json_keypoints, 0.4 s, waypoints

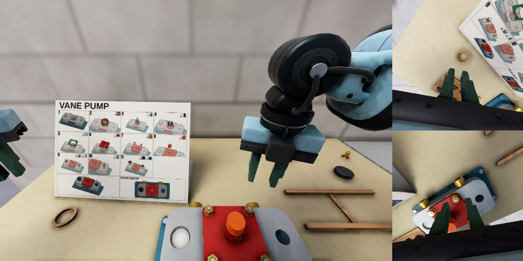R 435 -136 176, -1 1 -100, -32 -95 0, 30. L 441 386 186, 1 0 -100, 50 -87 0, 14. Base. Camera 236 0 407, 86 0 -51, 0 -100 0
{"right": {"points": [436.5, -137.4, 296.4, 443.0, -112.5, 176.5, 426.6, -160.3, 176.3]}, "left": {"points": [440.3, 385.9, 305.6, 449.5, 371.3, 185.7, 432.7, 400.7, 185.6]}, "base": [0.0, 0.0, 0.000]}

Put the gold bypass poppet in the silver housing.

{"right": {"points": [487.4, -278.5, 277.3, 500.6, -257.0, 157.3, 474.0, -299.9, 157.3]}, "base": [-0.1, 0.0, 0.000]}
